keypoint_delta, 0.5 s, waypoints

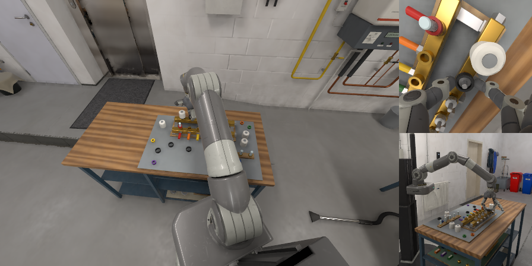R -59 760 778, 0 100 0, -34 0 94, 32, tips 0 -30 176, 30 123 159, 0 25 177, -30 123 159. Base. Head -22 51. Camera 861, 0 77 63, 100 0 0

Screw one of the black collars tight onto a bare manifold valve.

R499500500456500500546500500t500498500i500500500m500502500r500500500 B500500500
